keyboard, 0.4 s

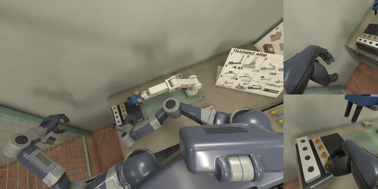R -234 959 231, -44 87 21, 42 0 91, 2, tips 16 35 124, 16 60 125, 7 45 62, -10 43 56, -22 42 51. L -512 702 144, 0 100 0, -10 0 -100, 34, tips 15 -22 124, 24 -71 125, 6 -71 125, -10 -40 66, -21 -39 60. Base. Camera 1065, -12 91 40, 99 13 0

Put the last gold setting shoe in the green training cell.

R> f4 x2 thumb 0 0 1
